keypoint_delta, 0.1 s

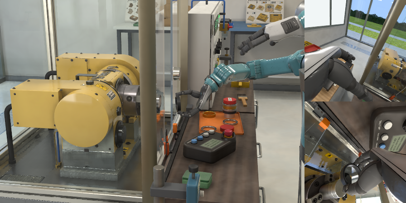R 106 566 1832, -99 5 -10, 9 91 -40, 60, tips 15 9 124, 21 84 125, 4 85 126. L 295 231 1292, -40 60 69, 85 -4 52, 96, tips 15 12 123, 21 -106 124, 4 -106 125. Base. Camera 750, 0 29 96, 100 1 0

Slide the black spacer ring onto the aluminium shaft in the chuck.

R489499473504510529492476527t502529495i499481498m501490499 L500500500 B500500500
